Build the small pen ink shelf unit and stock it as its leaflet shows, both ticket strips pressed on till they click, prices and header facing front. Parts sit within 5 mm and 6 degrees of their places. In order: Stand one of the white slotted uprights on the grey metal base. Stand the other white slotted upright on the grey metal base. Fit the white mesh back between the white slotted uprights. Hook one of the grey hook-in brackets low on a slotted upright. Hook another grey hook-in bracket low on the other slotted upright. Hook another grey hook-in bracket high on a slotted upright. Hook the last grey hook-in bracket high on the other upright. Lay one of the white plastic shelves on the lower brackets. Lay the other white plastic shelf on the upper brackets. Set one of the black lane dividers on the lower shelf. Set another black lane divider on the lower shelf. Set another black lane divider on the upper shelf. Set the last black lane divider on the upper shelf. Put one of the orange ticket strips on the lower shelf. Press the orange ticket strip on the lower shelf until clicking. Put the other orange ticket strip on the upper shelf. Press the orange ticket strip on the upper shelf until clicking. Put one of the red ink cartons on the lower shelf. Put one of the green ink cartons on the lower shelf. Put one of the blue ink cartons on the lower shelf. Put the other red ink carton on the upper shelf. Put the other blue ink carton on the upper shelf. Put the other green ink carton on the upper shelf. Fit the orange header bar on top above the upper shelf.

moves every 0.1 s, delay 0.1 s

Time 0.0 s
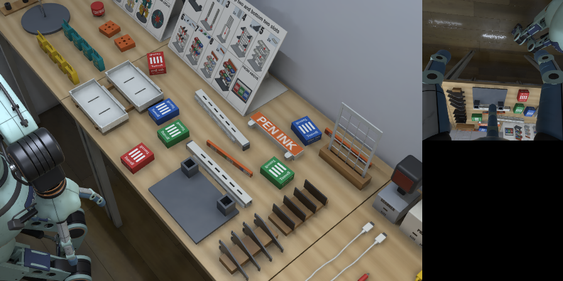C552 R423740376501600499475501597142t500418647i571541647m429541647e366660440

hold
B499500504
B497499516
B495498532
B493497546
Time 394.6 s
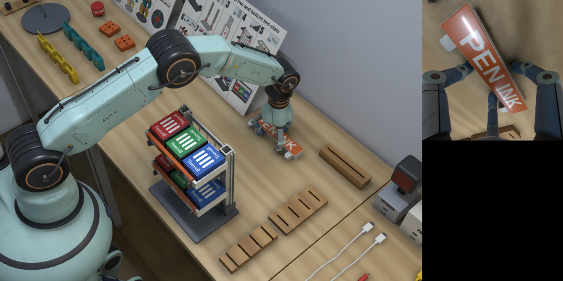C552 R545800485501600499593499464070t500457646i537521646m463522646e477693453

Rt500505500i495497500m505497500
Rt500511500i490494500m510494500
Rt500511500i490494500
Rt500511500i490494500m510494500
Rt500502499i496498499m503499499
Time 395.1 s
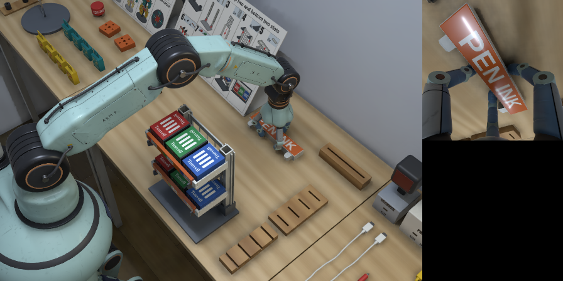C552 R545800485501600499593499464054t500465646i531518647m470517646e477693453

Rt500507497i488493495m510495496
Rt500513495i479488491m517491492
Rt500515495i477487490m519491492
Rt500516495i476485490m519494494
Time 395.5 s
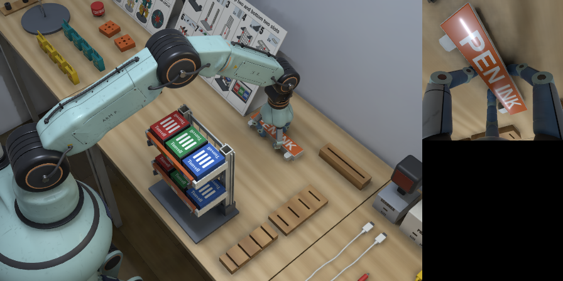C552 R545800485501600499593499464047t500468645i530518646m474512645e477693453

Ri475483489m516500496
Ri477483490m514505497
Rt500510497i477482490m514506497
Rm514507497
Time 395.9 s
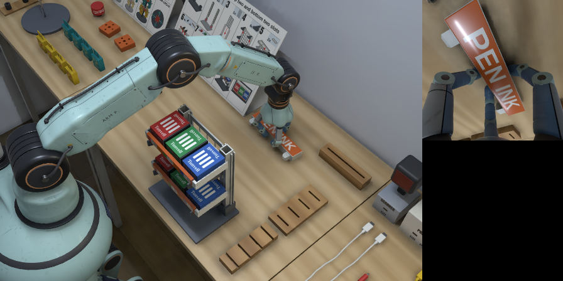C552 R545800485501600499593499464039t500474644i530519647m479506643e477693453

R500498500
R500492500i477481489m514507497
R500485500
R500479500t500508496i475481488m514507496
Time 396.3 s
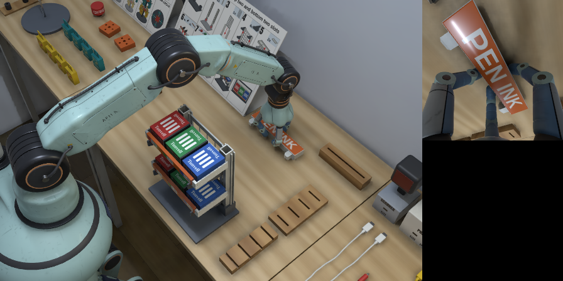C552 R545799485501600499593499464040t500475645i532519647m480508643e477692453

R500476500t500509496i472485489m512495494
R500479500
R500486500
R500492500
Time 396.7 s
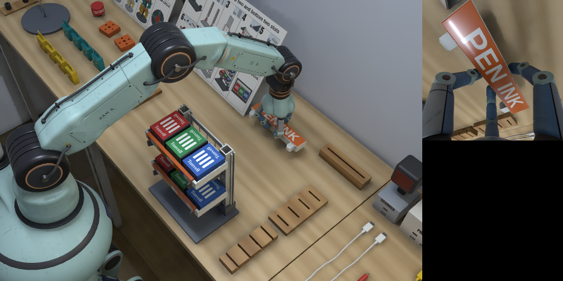C552 R545789485501600499593499464039t500476644i532519647m481506643e475687452

R500497500i475484489m513500495
hold
Ri476483489m513502495
R500499500
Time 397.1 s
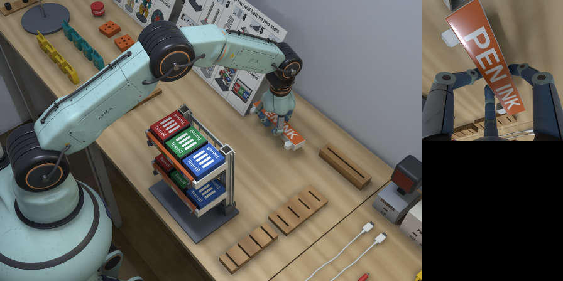C552 R545787485501600499593499464038t500476644i531519647m480505642e474686451

R500492500
R501484500500500501500i476482489m513503496
R502473501
R502463501499500501500
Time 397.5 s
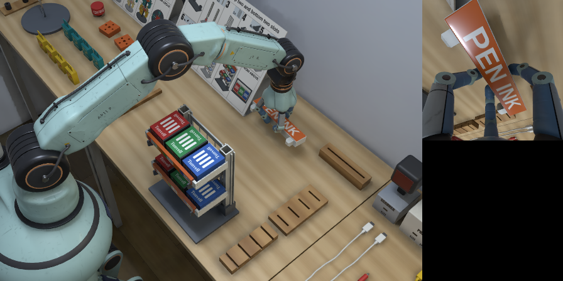C552 R545784485500600499593500464038t500476644i532519647m481505642e474685451

R501453501499500502500
R501447501
R501442500
R501442500499500501500i476482489m514504496
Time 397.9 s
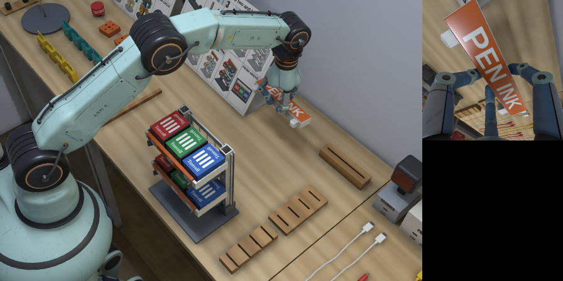C552 R546764485498600498593501464038t500476644i532518647m481505642e471680450

R501443500
R501445501500500500500
R500448500501500499500
R500455500
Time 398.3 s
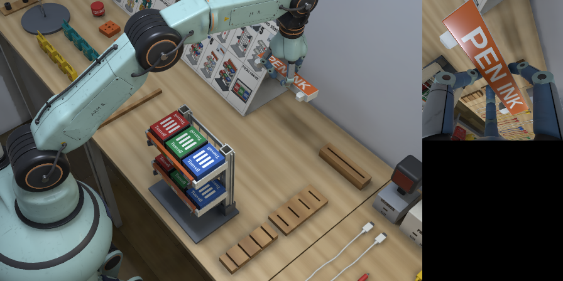C552 R546738485498600498593501464038t500476644i533518647m482506642e469676448

R500463500500500499500
R499471500500500499500
R498478500
R499486499500500499500
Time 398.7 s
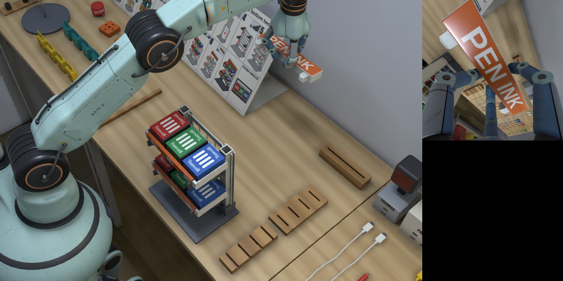C552 R545720485500600499593499464038t500476644i533518647m482506642e469677448

R500493499
Rt500509496m512504496
hold
hold
B499500500
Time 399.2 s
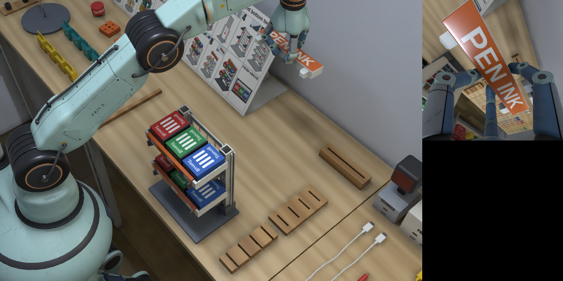C552 R545717485501600499593499464038t500476644i533518647m482506642e469677448

B494497500
R499499500 B484492500
B473486500
R498497496501500500500 B463481500
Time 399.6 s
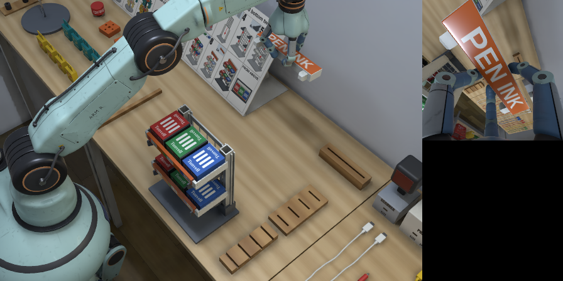C552 R544718483501600498593499464038t500476644i533518647m482506642e468677445

B455477500
B449474500
Rm512505496 B446472500
B444471500
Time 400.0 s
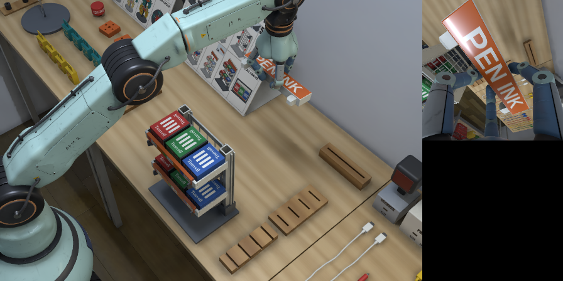C552 R534717460500600499593499464038t500476644i533518647m482506642e460677426

B445471500
Ri472486489m511498496 B449474500
R501501502 B454476500
B463481499
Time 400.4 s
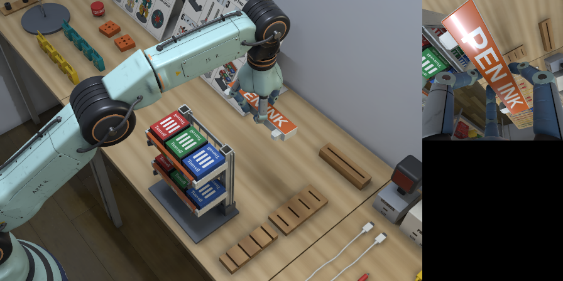C552 R523717434501600499593499464038t500476644i533519647m481506642e449677401

Rt500508497i475483489m512499495 B472485499
R501501502 B483491500
B493497501
Rm513501495
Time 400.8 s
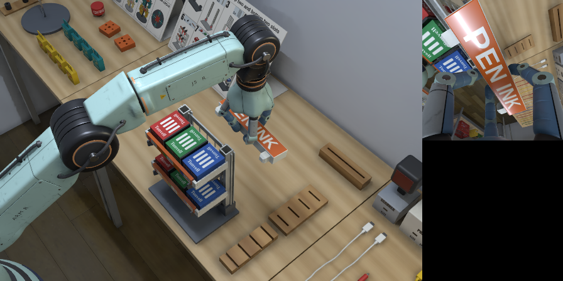C552 R518717422501600499593499464038t500476644i532519647m481505642e443677387

hold
hold
Ri476482489
hold
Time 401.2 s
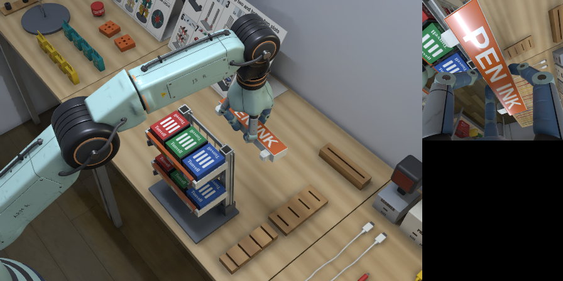C552 R518717424500600499593499464038t500476644i532519647m481505642e443677387

hold
Rt500509496m513502495
hold
hold
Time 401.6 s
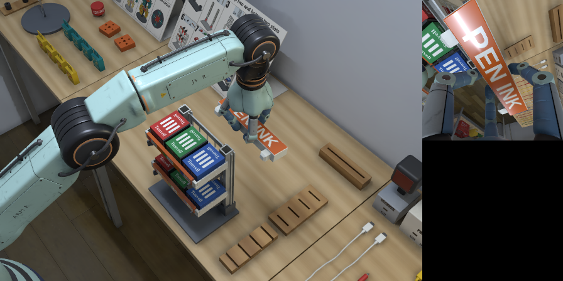C552 R518717423501600499593499464038t500476644i532518647m481505642e443677387

R494498501499496500500
R487497503499491499500
R478497505499486499500i476482489m513503496
R471497507499481499500
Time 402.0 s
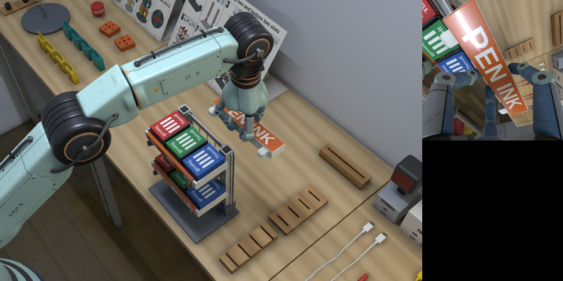C552 R515717424502600498596498473038t500476644i533518647m481505642e439673387

R466498509499477498500
R462500511499474497500
R459501515499471497500
R456502520500468496500
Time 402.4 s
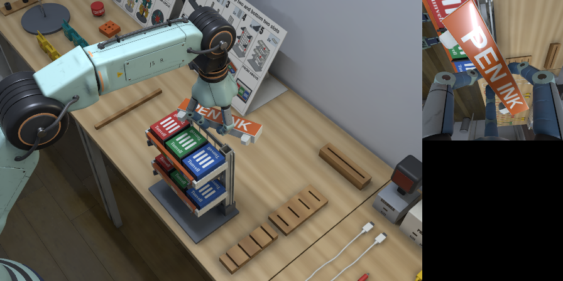C552 R499717429506600497599494510038t500476644i533517647m482506642e424658384

R457504524502468496500
R458505527502468497500
R460507532502468497500
R462509534503468497500
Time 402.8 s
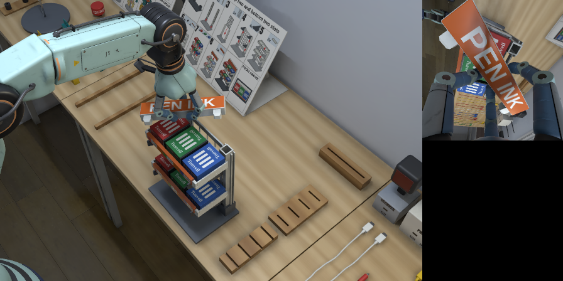C552 R480719440513599504582487556038t500476644i533517647m482506642e409649381

R461513534503468498500
R459518534502468500500
R459525530501468501500
R460531527500469502500
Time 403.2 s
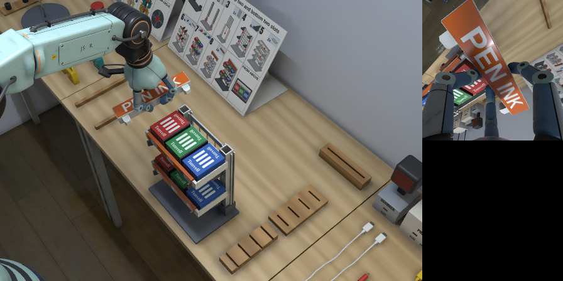C552 R465725453512599512550484585038t500476644i534517647m482506642e401646382

R461537522498470503500
R464543518496470504500
R469547516496469504500
R474549514496469503500
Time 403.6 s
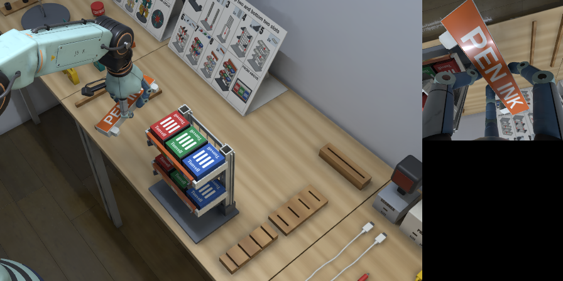C552 R445744464502599511500489599038t500476644i534517647m482506642e401648388

R477552511496468502500
R480553510497468502500
R483553508497468501500
R486550506497471501500
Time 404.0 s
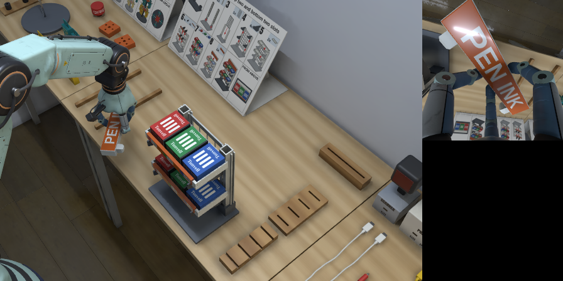C552 R436767469496600504454494588038t500476644i534517647m482506642e405656401

R488545504498475501500
R491539503499480500500
R493533501499485500500
R495529500499488501500
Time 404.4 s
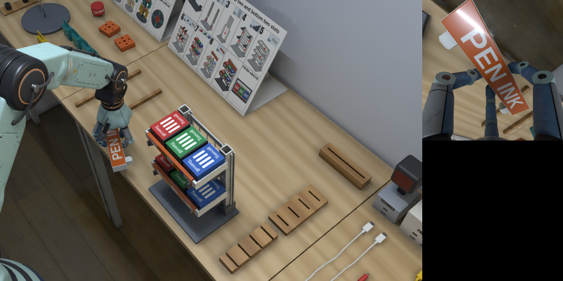C552 R431787471495600498425497566038t500476644i534517647m482506642e407666412

R497521500500493500500
R499514500500497500500
R499507500
hold
